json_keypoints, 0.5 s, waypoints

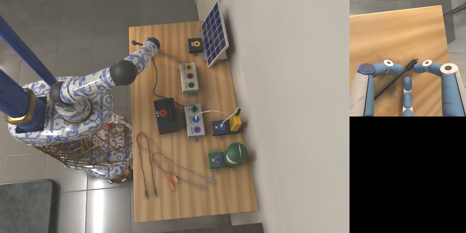R 437 372 811, -12 56 -82, 76 58 29, 25, tips 0 -20 132, 18 10 133, -18 10 133. Base. Camera 519 -564 2034, 2 38 -93, 100 -10 -2
{"arm": {"points": [451.1, 304.9, 908.9, 420.0, 359.1, 804.1, 454.0, 385.3, 817.1], "thumb": [0.0, -20.2, 132.4], "index": [18.0, 10.5, 132.9], "middle": [-17.5, 10.2, 132.8]}, "base": [0.0, 0.0, 0.000]}

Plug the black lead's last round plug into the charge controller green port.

{"arm": {"points": [448.8, 312.2, 898.6, 417.3, 366.5, 793.8, 451.9, 393.0, 807.1], "thumb": [0.0, -20.8, 132.8], "index": [18.2, 10.5, 132.8], "middle": [-16.8, 9.9, 132.7]}, "base": [0.0, -0.2, -0.001]}
